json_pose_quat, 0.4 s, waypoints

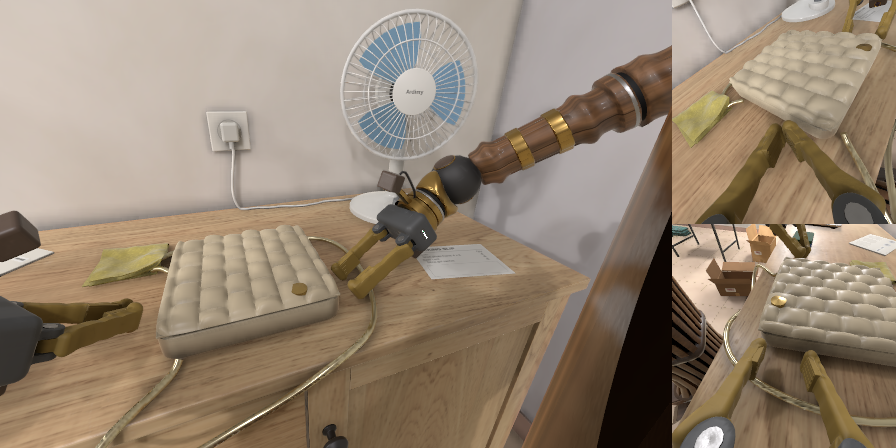R 340 -348 831, 32 77 -55, 86 -48 -17, 44. L 473 -115 844, 22 -82 -53, -96 -26 0, 0. Camera 147 -72 1066, 57 -71 -42, -77 -63 1
{"right": {"position": [0.340, -0.348, 0.831], "rotation": [0.303, -0.779, -0.412, -0.363], "gripper": 0.044}, "left": {"position": [0.473, -0.115, 0.844], "rotation": [0.295, 0.695, -0.530, 0.385], "gripper": 0.000}}

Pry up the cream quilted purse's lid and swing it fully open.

{"right": {"position": [0.342, -0.350, 0.811], "rotation": [0.296, -0.783, -0.411, -0.361]}, "left": {"position": [0.472, -0.115, 0.843]}}
